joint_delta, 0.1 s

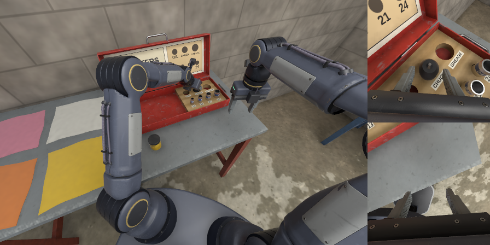R joints -24 28 3 78 -19 84 12, 473 -80 181, 0 0 -100, 34 -94 0, 69. L joints -11 42 -10 79 -8 19 -10, 700 151 70, 65 -18 -74, -26 -96 0, 55. Torso joints 384. Base. Camera 45 22 591, 59 18 -79, 29 -96 0

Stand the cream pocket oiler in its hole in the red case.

L497433505541496536488500 B500500500
